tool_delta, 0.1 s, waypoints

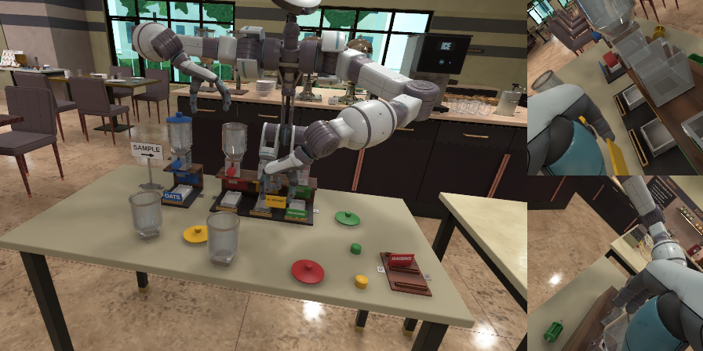R -190 214 1086, 14 98 -16, 99 -15 -1, 99, tips 21 0 154, 30 118 155, 6 120 155. L 69 453 851, -1 100 1, 99 1 -15, 42, tips 21 -16 153, 21 -100 155, 9 -56 78. Base. Camera 1316, 2 41 91, 100 -6 0

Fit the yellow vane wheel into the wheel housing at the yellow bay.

R551438556502514540503t500497500i500501500m500499500 L522450526500500501485t501481498i502519498m500500500 B500501500
